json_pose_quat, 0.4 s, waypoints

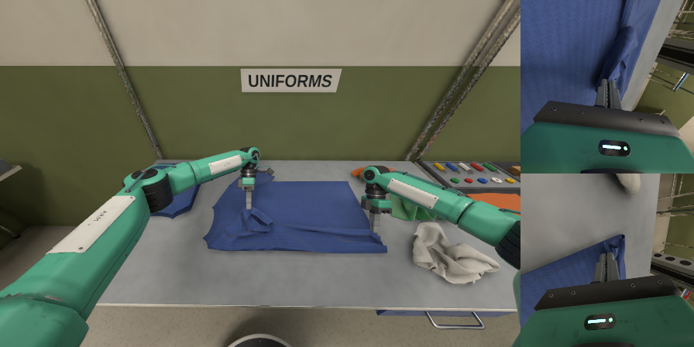R 515 -441 840, -61 0 -79, -79 0 61, 2. L 603 46 869, -62 1 -79, -79 -1 62, 2. Base. Head 0 40. Camera 142 -2 1435, 76 0 -65, 0 -100 0
{"right": {"position": [0.515, -0.441, 0.840], "rotation": [0.227, 0.670, -0.668, -0.230], "gripper": 0.002}, "left": {"position": [0.603, 0.046, 0.869], "rotation": [0.228, 0.670, -0.667, -0.234], "gripper": 0.002}, "base": [0.000, 0.000, 0.000], "head": [0.001, 0.697]}

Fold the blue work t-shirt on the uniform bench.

{"right": {"position": [0.519, -0.441, 0.824], "rotation": [0.240, 0.665, -0.664, -0.244], "gripper": 0.000}, "left": {"position": [0.620, 0.047, 0.827], "rotation": [0.239, 0.666, -0.662, -0.246], "gripper": 0.000}}
